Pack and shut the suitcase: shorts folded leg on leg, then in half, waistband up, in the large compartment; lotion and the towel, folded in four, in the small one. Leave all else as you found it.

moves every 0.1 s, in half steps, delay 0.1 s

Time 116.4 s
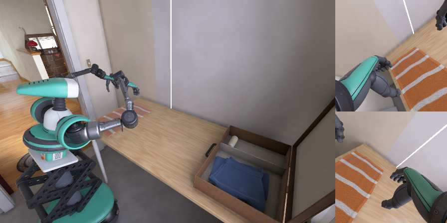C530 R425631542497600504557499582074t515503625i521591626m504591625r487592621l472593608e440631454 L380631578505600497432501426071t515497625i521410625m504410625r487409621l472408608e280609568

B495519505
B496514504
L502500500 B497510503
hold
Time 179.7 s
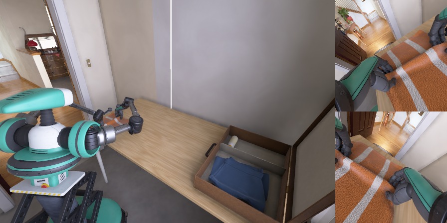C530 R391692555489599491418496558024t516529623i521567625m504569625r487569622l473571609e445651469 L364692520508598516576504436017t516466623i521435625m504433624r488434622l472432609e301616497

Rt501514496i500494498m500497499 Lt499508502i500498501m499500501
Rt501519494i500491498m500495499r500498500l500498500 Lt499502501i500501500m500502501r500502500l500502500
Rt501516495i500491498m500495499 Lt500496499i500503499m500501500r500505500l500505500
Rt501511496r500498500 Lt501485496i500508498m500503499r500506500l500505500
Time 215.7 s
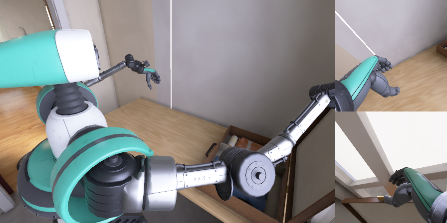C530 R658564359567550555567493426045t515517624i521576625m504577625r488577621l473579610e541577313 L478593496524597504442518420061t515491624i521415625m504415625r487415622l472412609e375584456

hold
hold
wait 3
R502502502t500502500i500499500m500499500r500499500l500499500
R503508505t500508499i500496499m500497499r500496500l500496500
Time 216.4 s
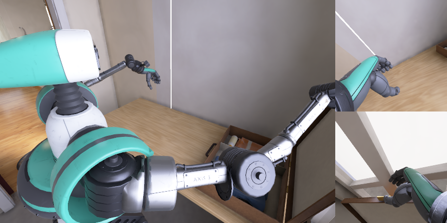C530 R658564359567550555567493426044t515517624i521576625m504577625r488577621l473579610e541577313 L478593496524597504442518420061t515491624i521415625m504415625r487415622l472412609e375584456

R505514509t500501500i500499500m500499500l500497500
R506518511500500498500t501509499i500495500m500497500r500495500l500496500
R508518514t500500501i500499500m500498500r500498500l500500499
R506518511t500503500i500496500m500495500r500496500l500496500
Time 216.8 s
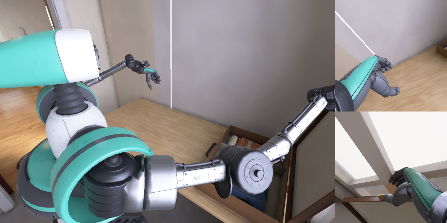C530 R660568361567549555567492426034t515524624i521572625m504574625r488572621l473574609e541577314 L478593496524597504442518420061t515491624i521415625m504415625r487415622l472412609e375584456

R505514509i500496500m500495500l500496500
R505514507t500504500m500495500r500495500l500495500
R505512509i500496500m500495500l500496500
R505514509t500506499m500498500r500496500l500495500
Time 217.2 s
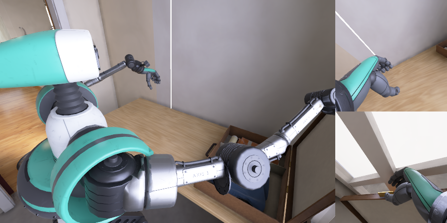C530 R661571363567549555567492426027t515526624i521568625m504568625r488567621l473570609e540577317 L478593496524597504442518420061t515491624i521415625m504415625r487415622l472412609e375584456

R505514509t501517495i500491498m500495499
R503510507t500503500i500497500m500496500r500497500l500497500
R501506504t500501500i500499500m500499500
Rt501510497i500495499m500497499
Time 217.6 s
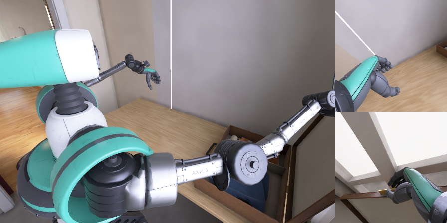C530 R662573365567549556567492426014t516534623i521562625m504563625r488564622l473566609e540576319 L478593496524597504442518420061t515491624i521415625m504415625r487415622l472412609e375584456

R500502502t503525490i499486495m500493497r500496499l500498500
Rt502522491i499488496
Rt502517493i500495498m500496499r500496499
Rt501511496i500501501m500500501r500496499
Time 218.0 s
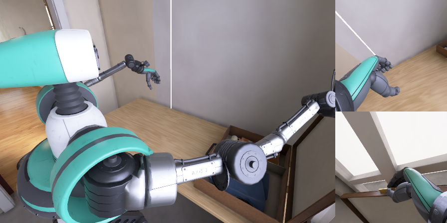C530 R662574365567549556567492426000t516539622i520552621m504557622r488566622l472567610e540576319 L478593496524597504442518420061t515491624i521415625m504415625r487415622l472412609e375584456

Rt500504499i501505503m500502502r500497499l501498499
Rt500501500i500506503m500503502
Rt500499500i500506502m500503501
Rt500499501i500504501r500498499l500499500
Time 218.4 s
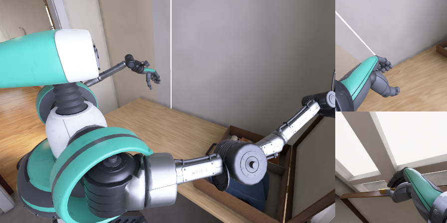C530 R662574365567549556567492426006t516537623i521557624m504559624r487565622l473567609e540576319 L478593496524597504442518420061t515491624i521415625m504415625r487415622l472412609e375584456

Rt500498500m500502500
Rt499498500i500502500r500499500
R500504502498500502500t499498500
R497508504498498502500t499500500
R495506505498498502500t500502500i500499500
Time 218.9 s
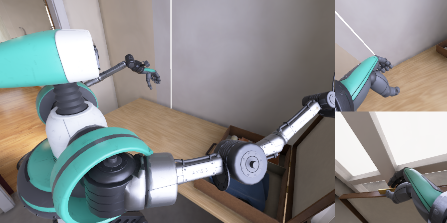C530 R662574365567550555567492426013t515534623i521561625m504561625r487565622l473566609e540576319 L478593496524597504442518420061t515491624i521415625m504415625r487415622l472412609e375584456

R491502506496498499500t500504500i500498500r500498499
R486498512494496499500t501504499m500499500
R483496515492496499500
R478494519490496498500t500501500r500499500
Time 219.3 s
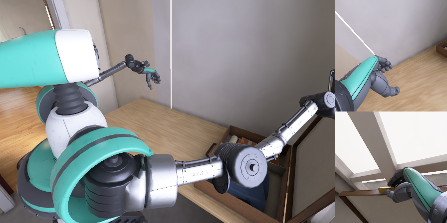C530 R660575366566552555569490428010t515536623i520560625m504561625r487565622l473566609e540578318 L478593496524597504442518420061t515491624i521415625m504415625r487415622l472412609e375584456

R474492522488494498500t500499500i500501500e502512488
R469492527486492500500e502510488
R464492530484492499500t500498500
R461492536482492497500t500498501m500499500
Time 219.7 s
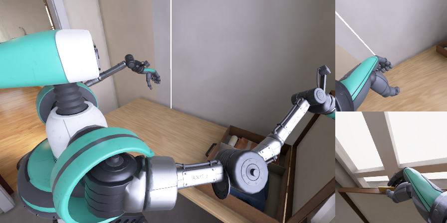C530 R655574371564556553572482432011t516536623i521560625m504561625r487565622l472566609e540581316 L478593496524597504442518420061t515491624i521415625m504415625r487415622l472412609e375584456

R459494537480490497500t500496501i500502500m500501500r500498500l500499500
R455496539478490496500i500502501r501497500
R452498540478490496500r501497499
R450500542478490498500
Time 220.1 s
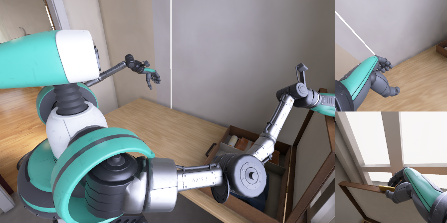C530 R646573378562562548575471441015t515532624i521562625m504562625r487565622l473565609e539584316 L478593496524597504442518420061t515491624i521415625m504415625r487415622l472412609e375584457

R450502544478492498500r500497499
R450506544480492497500
R448508544480492497500e497506504
R448510544480492497500
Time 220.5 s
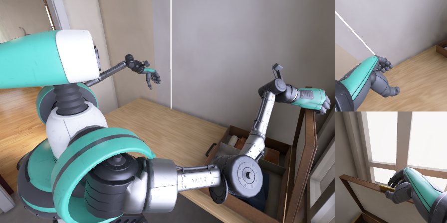C530 R635574388561568542578461451016t515531624i521562626m504562625r488562621l473565609e539587317 L478593496524597504442518420061t515491624i521415625m504415625r487415622l472412609e375584457

R450512542480492497500
R452518542480494497500r500501500
R452520540481494495500
R452522542483494495500
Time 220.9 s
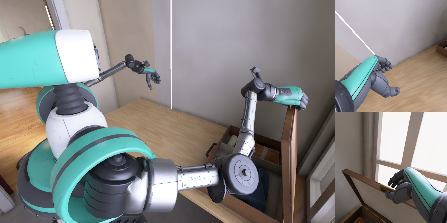C530 R624577397561572534579452462016t515531624i521562626m504562625r488562621l473565609e538588319 L478593496524597504442518420061t515491624i521415625m504415625r487415622l472412609e375584457

R452524540482494497500
R453524538485494495500e493506515
R455526537485494495500e494506513
R460526532485494495500e494508513
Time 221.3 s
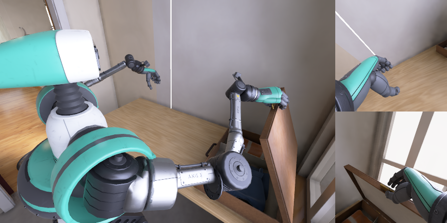C530 R613583405562573528578444472017t515531624i521562626m504562625r488562621l473565609e536591323 L478593496524597504442518420061t515491624i521415625m504415625r487415622l472412609e375584456

R465526528487496496500e493510515
R471520523491498496500t499501500e494506513
R478518519492498499500
R488510510496498499500
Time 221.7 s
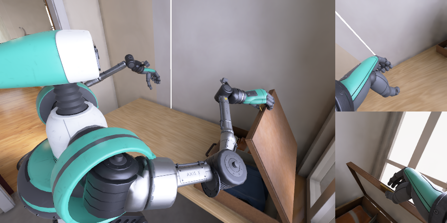C530 R606588412564574522577439480017t515530624i521562626m504562625r488563621l473565609e535593326 L478593496524597504442517420061t515491624i521415625m504415625r487415622l472412609e375584457

hold
R500500498
Rt500502500
hold
hold
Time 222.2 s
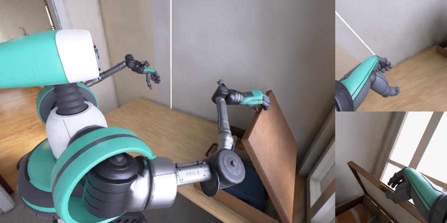C530 R604589413564574522577439482017t515531625i521562626m504562625r488563621l473565609e534593326 L478593496524597504442518420061t515491624i521415625m504415625r487415622l472412609e375584456

hold
R502500498
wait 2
R495504503496498499500
R488512510494498497500
R478520519492498497500t499502499
R471526523491496496500
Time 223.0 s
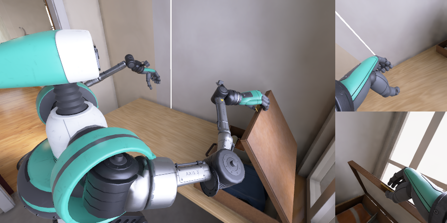C530 R603591414565574521576438484016t515531625i521562626m504562625r488563621l473565609e534593327 L478593496524597504442518420061t515491624i521415625m504415625r487415622l472412609e375584456

R465534528489494494500
R462540532487494492500t500501500
R460548532485492491500
R458552533485492493500
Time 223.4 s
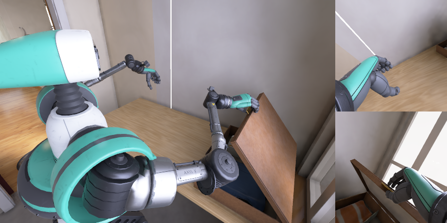C530 R596598420567572517574433492016t515532624i521562626m504562625r488563621l473565609e531596330 L478593496524597504442518420061t515491624i521415625m504415625r487415622l472412609e375584457

R460554532485492493500
R462556532485492491500e485514516
R465560528487490492500e487512514
R467560527487490492500
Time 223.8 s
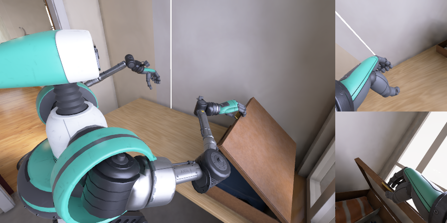C530 R587610427570570513570429504017t515531625i521562626m504562625r488563621l473565609e528600334 L478593496524597504442518420061t515491624i521415625m504415625r487415622l472412609e375584457

R469562525485490491500
R469566525485488491500r500501500
R474566522485488491500
R476566520487488492500t499502499i500501499m500501500r500501500l500501500
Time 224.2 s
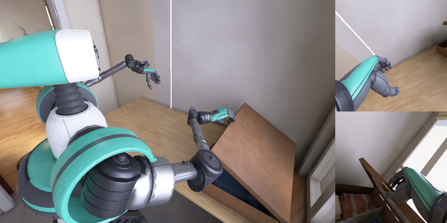C530 R580623433574566511564425517018t515530625i521562626m504563625r488563621l473565609e524604337 L478593496524597504442518420061t515491624i521415625m504415625r487415622l472412609e375584456

R478566519487486492500t499502499i500501500
R481566517485486491500t499502499i500502500m500501500r500501500l500501500
R483564513485486491500l500501500
R488562510487486492500t498501499m500501500r500501500l500501500e486510508
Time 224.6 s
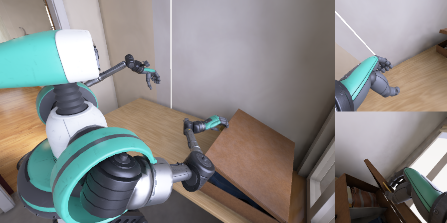C530 R575638437577562512557424531020t516529624i521563625m504565625r488564621l473566609e519609339 L478593496524597504442518420061t515491624i521415625m504415625r487415622l472412609e375584456

R490560508487486494500r500501500l500501500e486508508
R493556507487486494500t496501500i500501500r500501500l500501500e484508509
R495552505487488494500t496501500r500501500e484510507
R497548504489488496500t495501500m500499500r500501500l500501500e486510508
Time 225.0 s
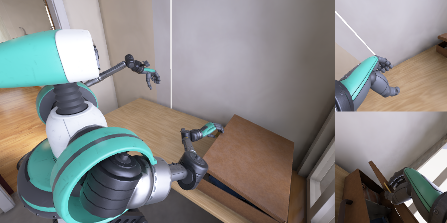C530 R572651440580559514548424544022t517528624i521564625m504567626r488565621l473567609e515611342 L478593496524597504442518420061t515491624i521415625m504415625r487415622l472412609e375584456

R500546500489488496500
R502538498491490496500t495502499
R505534497490492498500t494502499m500498499
R507528497492492499500m500497499
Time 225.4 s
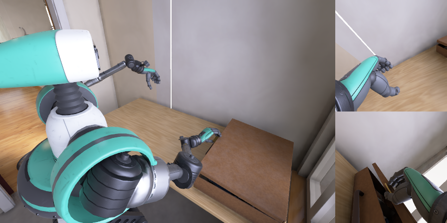C530 R570661441581556516541426554024t517527625i521565625m504567626r488566621l473568609e511613344 L478593496524597504442518420061t515491624i521415625m504415625r487415622l472412609e375584456

R507524495494494499500t493503499
R507520495494496499500
R509514495t493503499m500496499
R507506497498498500500t494504499
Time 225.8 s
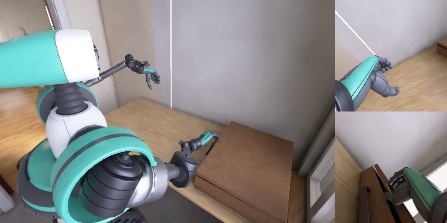C530 R570666442581556517537428559025t516527624i521565625m504567625r488566621l473568609e508614345 L478593496524597504442518420061t515491624i521415625m504415625r487415622l472412609e375584457

R507502495498498500500
Rm501496499
hold
Rt495505499m501495499
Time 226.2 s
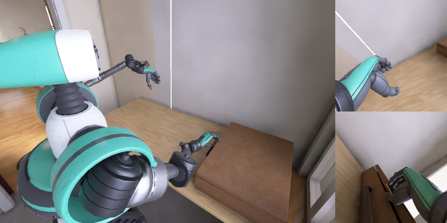C530 R570668442581555518536429560025t515527624i521565625m504567625r488566621l473568609e508614346 L478593496524597504442518420061t515491624i521415625m504415625r487415622l472412609e375584456

hold
R509500495
R509504495
R509506495t495506498
R509506495m500495499
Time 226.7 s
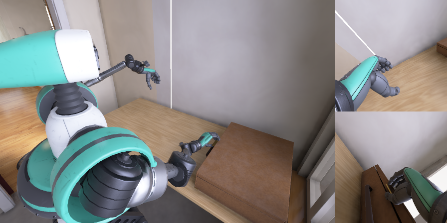C530 R570668442581555518535429560025t515527625i521565625m504567625r488566621l473568609e507615346 L478593496524597504442518420061t515491624i521415625m504415625r487415622l472412609e375584456

R509506495
R509506495t495506499m500494499
R509506494
R509510494t495506499m501494499
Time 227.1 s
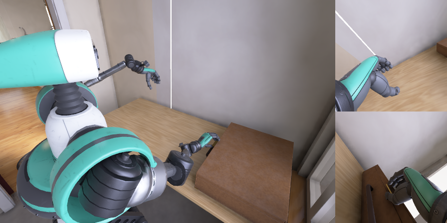C530 R569669442582555518535428560024t515527624i521565625m504567626r488566621l473568609e505615347 L478593496524597504442518420061t515491624i521415625m504415625r487415622l472412609e375584456

R511512496
R511514496m501492498
R511508496m500497499
R509508495t499502499i501499500
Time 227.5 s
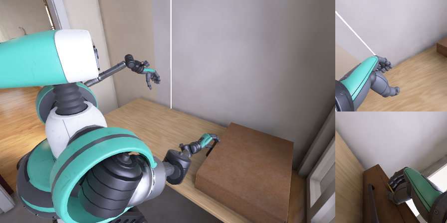C530 R570671442582555518535428560018t511531624i520567626m505561624r488566621l473568609e503615349 L478593496524597504442518420061t515491624i521415625m504415625r487415622l472412609e375584456

Rt500501500m499501501
Rt501500500i501498500m499502501
Rt501499500m499502501
Rt501499500i501497500m500503501
Rt502496500i501498499m500506501r500501500l500502500
R503506494m500507501
